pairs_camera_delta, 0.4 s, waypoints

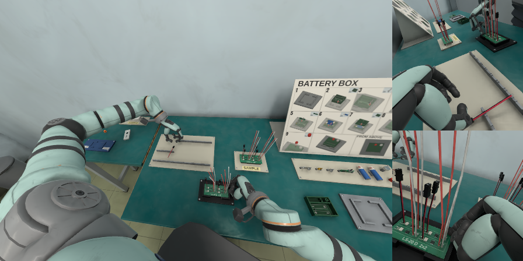R 119 208 481, -45 45 77, 20 -79 58, 0, tips 18 37 68, 14 42 105, 5 37 63. L -102 57 612, 2 93 36, -100 -1 9, 6, tips 14 -26 91, 15 -52 92, 5 -37 62. Base. Head 29 39. Camera 532, -9 -66 -75

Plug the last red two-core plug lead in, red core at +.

R: position x=+0 y=+0 z=+2 rotation rx=-0.1 ry=+0.1 rz=+0.0 thumb thumb_x=+0 thumb_y=+1 thumb_z=+0 index index_x=-2 index_y=+11 index_z=+1 middle middle_x=+0 middle_y=+0 middle_z=+0 | L: position x=-8 y=+31 z=+34 rotation rx=-3.1 ry=+1.0 rz=-1.2 grip=-1 thumb thumb_x=+1 thumb_y=-1 thumb_z=-1 index index_x=-1 index_y=+0 index_z=+0 middle middle_x=+0 middle_y=+0 middle_z=+0 | base forward=+0 left=+0 turn_left=+0.0
